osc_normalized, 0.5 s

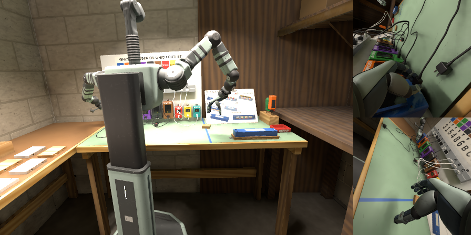R 332 -377 176, 0 0 -100, 43 90 0, 76, tips 13 -5 104, 18 83 105, 3 84 105, -10 84 102. L 446 520 73, 34 8 -94, -23 97 1, 16, tips 13 -26 104, 19 -54 105, 4 -54 105, -9 -36 47. Base. Camera -804 -498 447, 92 30 -25, 30 -95 -5

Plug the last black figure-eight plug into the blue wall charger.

[0.000, 0.000, 0.000, 0.000, 0.000, 0.000, -0.89, 0.000, 0.000, 0.000, 0.000, 0.000, 0.000, 0.000, 0.000, 0.000, 0.000, 0.000, 0.000, 0.035, -0.003, -0.013, 0.000, 0.000, 0.000, 0.98, 0.000, 0.000, 0.000, 0.000, 0.000, 0.000, 0.000, 0.000, 0.000, 0.000, 0.000, 0.000, 0.000, 0.000, 0.000]
